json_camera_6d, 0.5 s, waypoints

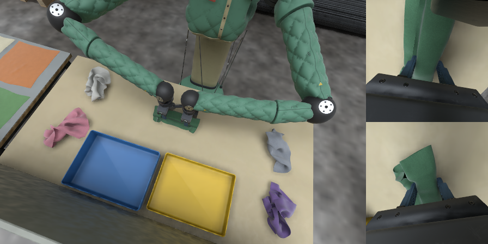R -92 -51 927, -4 39 92, 33 -86 38, 50. L 26 -12 915, -3 40 92, 33 -86 39, 50. Base. Camera 847, 4 -39 -92
{"right": {"position": [-0.092, -0.051, 0.927], "rotation": [-0.942, -0.321, 0.094, 0.332, -0.861, 0.385], "gripper": 0.050}, "left": {"position": [0.026, -0.012, 0.915], "rotation": [-0.943, -0.315, 0.102, 0.330, -0.861, 0.388], "gripper": 0.050}, "base": [0.000, 0.000, 0.000]}

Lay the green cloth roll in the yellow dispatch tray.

{"right": {"position": [-0.093, -0.050, 0.926], "rotation": [-0.940, -0.326, 0.099, 0.338, -0.862, 0.378], "gripper": 0.041}, "left": {"position": [0.026, -0.011, 0.914], "rotation": [-0.945, -0.311, 0.098, 0.324, -0.867, 0.378], "gripper": 0.040}, "base": [0.000, 0.000, -0.001]}
